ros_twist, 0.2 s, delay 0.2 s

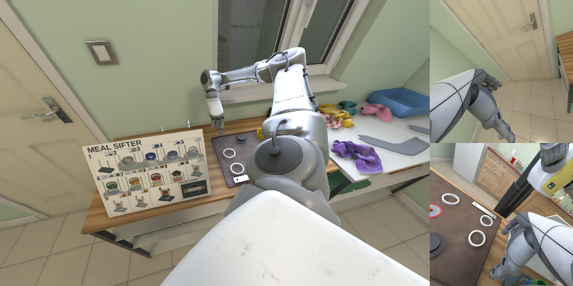R 450 -527 158, 0 -1 -100, -77 63 0, 57, tips 10 1 134, 16 101 136, 6 47 80, -11 43 72. L 490 448 372, 0 0 -100, -100 0 0, 104, tips 9 10 133, 25 -112 135, 6 -113 135, -11 -113 131. Base. Head -51 45. Camera 105 -64 625, 44 -55 -71, -78 -62 0

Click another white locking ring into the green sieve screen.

right_twist: {linear: {x: -0.115, y: -0.011, z: -0.142}, angular: {x: 0.00, y: 0.00, z: 0.00}}
right_gripper: {position: 0.057}
right_thumb: {thumb_x: 0.000, thumb_y: 0.000, thumb_z: 0.000}
right_index: {index_x: 0.000, index_y: 0.000, index_z: 0.000}
right_middle: {middle_x: 0.000, middle_y: 0.000, middle_z: 0.000}
right_ring: {ring_x: 0.000, ring_y: 0.000, ring_z: 0.000}
left_twist: {linear: {x: 0.000, y: 0.000, z: 0.000}, angular: {x: 0.00, y: 0.00, z: 0.00}}
left_gripper: {position: 0.104}
left_thumb: {thumb_x: 0.000, thumb_y: 0.000, thumb_z: 0.000}
left_index: {index_x: 0.000, index_y: 0.000, index_z: 0.000}
left_middle: {middle_x: 0.000, middle_y: 0.000, middle_z: 0.000}
left_ring: {ring_x: 0.000, ring_y: 0.000, ring_z: 0.000}
cmd_vel: {linear: {x: 0.000, y: 0.000}, angular: {z: 0.00}}
head: {pan: 0.00, tilt: 0.00}
